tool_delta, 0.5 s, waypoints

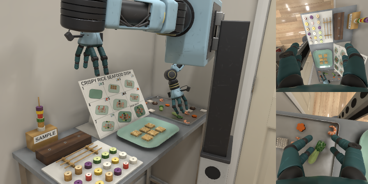R 281 498 1257, 36 91 -22, -50 -1 -87, 46, tips 19 -31 131, 19 31 131, -19 31 131, -19 -31 131. L -161 170 797, 0 100 0, -70 0 71, 112, tips 19 66 131, 19 -66 131, -19 -66 131, -19 66 131. Base. Camera 560, 1 30 95, 100 -4 0

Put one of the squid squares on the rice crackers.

R507392502550501393500t500500500i500500500m500500500r500499500 L500500500500499501500 B501500500
